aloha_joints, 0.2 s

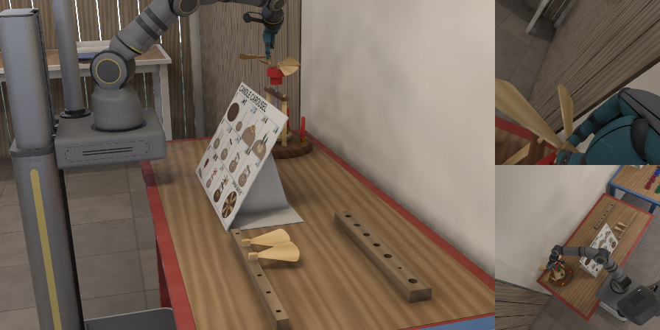R joints 16 41 45 69 5 57 -54, 550 210 310, -6 5 -100, 36 93 2, 0, tips 13 31 104, 13 49 105, 5 38 53. Torso joints 593. Base. Camera 38 -1559 594, 23 91 -34, 97 -25 -2
[0.271, 0.711, 0.782, 1.211, 0.095, 0.994, -0.940, 0.00, 0.013, 0.031, 0.104, 0.013, 0.049, 0.105, 0.005, 0.038, 0.053, 0.593, 0.000, 0.000, 0.000]

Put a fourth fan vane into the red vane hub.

[0.274, 0.715, 0.781, 1.221, 0.096, 0.982, -0.946, 0.00, 0.014, 0.037, 0.102, 0.014, 0.042, 0.103, 0.005, 0.038, 0.052, 0.593, 0.000, 0.000, 0.000]
